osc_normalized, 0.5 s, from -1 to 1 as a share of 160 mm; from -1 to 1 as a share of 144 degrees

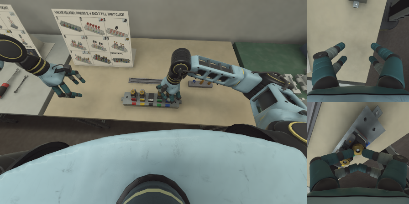R 342 -93 92, -8 12 -99, -83 -55 0, 13, tips 19 -14 108, 19 15 108, -19 6 108, -19 -6 108. L 387 322 166, 0 -22 -98, -100 2 0, 58, tips 19 37 131, 19 -37 131, -19 -36 131, -19 37 131. Base. Camera 110 -4 574, 39 -4 -92, -9 -100 0

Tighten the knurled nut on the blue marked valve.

[0.121, -0.016, 0.001, 0.000, -0.001, -0.366, 1.00, 0.000, 0.000, 0.000, 0.000, 0.000, 0.000, 0.000, 0.000, 0.000, 0.000, 0.000, 0.000, 0.000, 0.000, 0.000, 0.000, 0.000, 0.000, -0.04, 0.000, 0.000, 0.000, 0.000, 0.000, 0.000, 0.000, 0.000, 0.000, 0.000, 0.000, 0.000, 0.000, 0.000, 0.000]
